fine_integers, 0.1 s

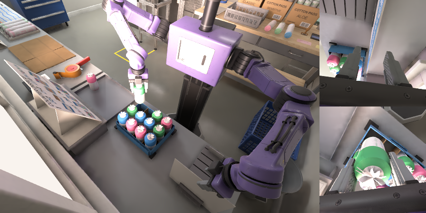R 393 -154 217, 0 -1 -100, -66 75 0, 60. L 610 328 271, -2 -32 -95, 100 -6 0, 45. Base. Camera 829 268 808, -53 -35 -77, -59 81 5
39256,-15375,21704,11138,-29300,111,6037,60970,32833,27094,21078,19844,-3539,4475,0,0,0

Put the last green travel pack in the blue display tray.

39850,-10010,22087,11161,-29380,-19,5551,60966,32843,27112,21073,19840,-3554,4475,0,9,0
